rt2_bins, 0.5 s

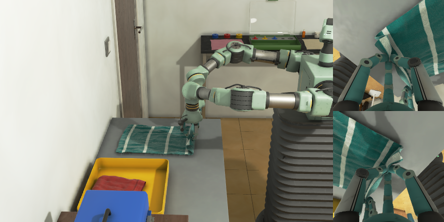R 601 -76 868, 1 0 -100, -100 7 -1, 3, tips 0 -12 145, 7 2 147, -8 3 147. L 612 74 868, 0 0 -100, 100 -7 0, 4, tips 0 12 146, 9 -5 147, -7 -4 148. Base. Camera 566 1840 1891, 8 -89 -45, -100 -8 -2

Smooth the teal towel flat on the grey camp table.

0 114 127 130 128 129 128 186 128 128 128 128 128 128 128 128 128 113 129 128 128 128 128 190 128 128 128 128 128 128 128 128 128 128 128 128
